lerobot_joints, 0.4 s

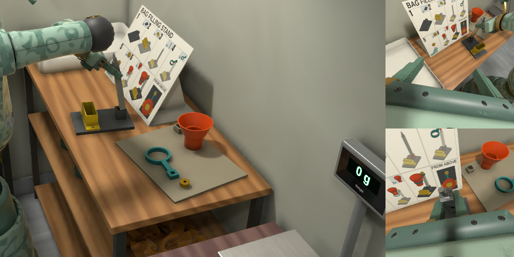R joints 101 -11 -111 95 84 -113 -31, 486 85 167, 75 -11 -66, -3 -99 14, 19. L joints -49 52 83 125 145 -94 165, 308 448 309, 59 -50 -63, -67 -74 -5, 110. Torso joints 308. Camera 103 -1533 1003, 32 79 -52, 94 -33 8
{"right_j1.pos": 101.2, "right_j2.pos": -10.8, "right_j3.pos": -111.3, "right_j4.pos": 95.3, "right_j5.pos": 84.3, "right_j6.pos": -112.8, "right_j7.pos": -31.5, "right_grip.pos": 18, "left_j1.pos": -48.7, "left_j2.pos": 51.6, "left_j3.pos": 83.3, "left_j4.pos": 124.6, "left_j5.pos": 145.5, "left_j6.pos": -93.6, "left_j7.pos": 165.5, "left_grip.pos": 100, "t1.pos": 307.7}

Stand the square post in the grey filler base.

{"right_j1.pos": 100.5, "right_j2.pos": -11.6, "right_j3.pos": -111.1, "right_j4.pos": 94.8, "right_j5.pos": 84.4, "right_j6.pos": -112.3, "right_j7.pos": -31.2, "right_grip.pos": 0, "left_j1.pos": -48.7, "left_j2.pos": 51.8, "left_j3.pos": 83.2, "left_j4.pos": 124.5, "left_j5.pos": 145.4, "left_j6.pos": -93.5, "left_j7.pos": 165.5, "left_grip.pos": 100, "t1.pos": 307.3}
